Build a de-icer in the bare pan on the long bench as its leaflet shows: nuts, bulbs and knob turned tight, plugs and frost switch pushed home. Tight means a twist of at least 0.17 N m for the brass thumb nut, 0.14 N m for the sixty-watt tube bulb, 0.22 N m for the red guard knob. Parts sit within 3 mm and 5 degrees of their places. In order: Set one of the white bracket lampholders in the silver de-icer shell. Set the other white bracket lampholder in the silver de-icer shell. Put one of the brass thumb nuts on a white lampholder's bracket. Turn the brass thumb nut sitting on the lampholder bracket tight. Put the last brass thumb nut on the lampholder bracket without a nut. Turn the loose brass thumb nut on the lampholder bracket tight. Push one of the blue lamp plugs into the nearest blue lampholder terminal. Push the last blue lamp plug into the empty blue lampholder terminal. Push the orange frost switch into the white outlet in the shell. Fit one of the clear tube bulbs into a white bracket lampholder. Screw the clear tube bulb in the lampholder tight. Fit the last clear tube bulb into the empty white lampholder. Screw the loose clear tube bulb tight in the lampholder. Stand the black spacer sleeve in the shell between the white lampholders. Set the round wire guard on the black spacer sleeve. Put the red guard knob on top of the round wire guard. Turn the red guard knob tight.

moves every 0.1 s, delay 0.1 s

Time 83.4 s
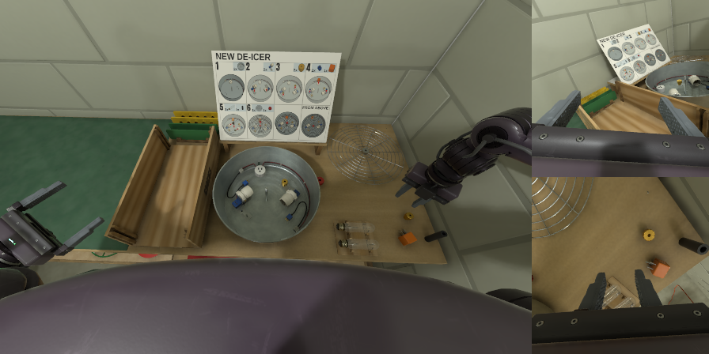C560 R617641313499600500582501443040e636550244 L400606297560507580574534442110e382532212

R530514489500476499500
R519521493500481499500
R510526497500485500500
R504527498500489500500
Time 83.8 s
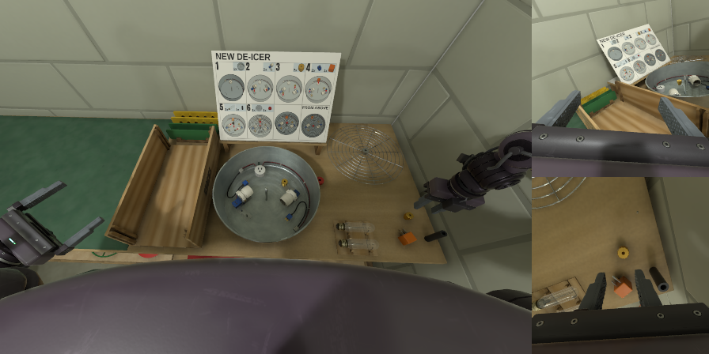C560 R629649310499600500597501474040e636551243 L400605298559507580574534442110e382532212

R501523498501493499500e499503508
R500516499501496499500e500504506
R499509499500498500500e500502505
R499503499e500502502 Le499500500
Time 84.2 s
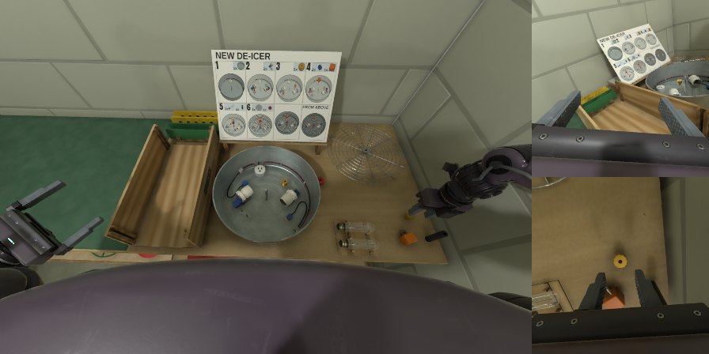C560 R629657309500600500599500484040e636551246 L400605297560507580574534442110e382531211

R500500500501499500500
hold
R500499500
hold
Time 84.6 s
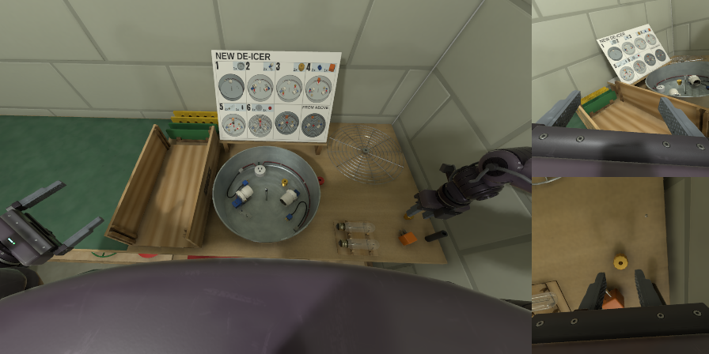C560 R629658309500600500599500485040e636552245 L400605298560507580574534442110e382531212

hold
hold
R499499499
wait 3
R502514504
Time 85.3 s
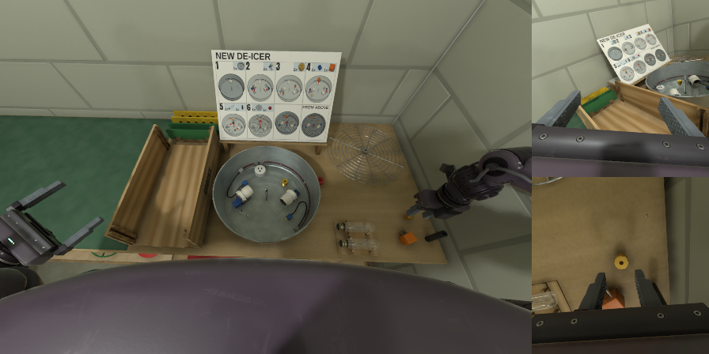C560 R629658309500600500599500485040e636552245 L400605297560507580574534442110e382531212

R503527508
R502526506
R501518502
R500509499
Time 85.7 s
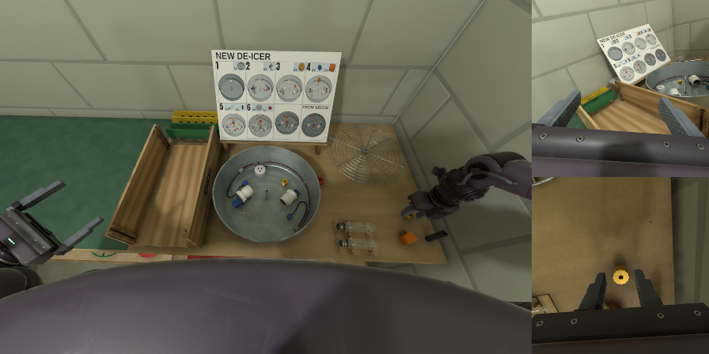C560 R630668312500600500599500485040e635553253 L400605297559507580574534442110e382531211

hold
hold
hold
hold
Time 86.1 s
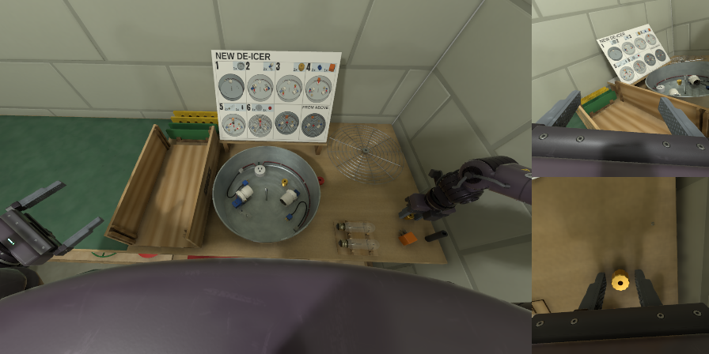C560 R630669312500600500599500485040e635554254 L400605297559507580574534442110e382531212

hold
hold
R500499500
hold
hold
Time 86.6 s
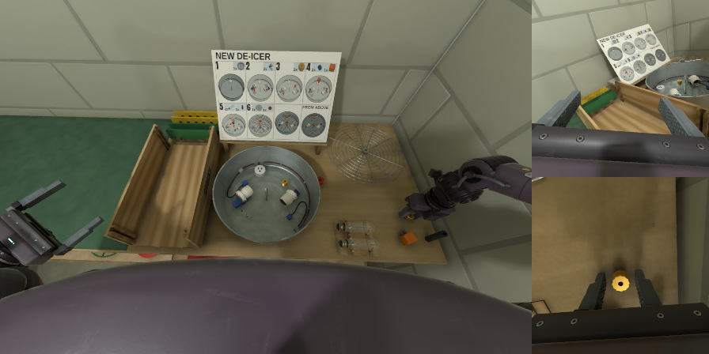C560 R630669312500600500599500485040e635554254 L400605297560507580574534442110e382531212

hold
R500500499500501500460
hold
hold
hold
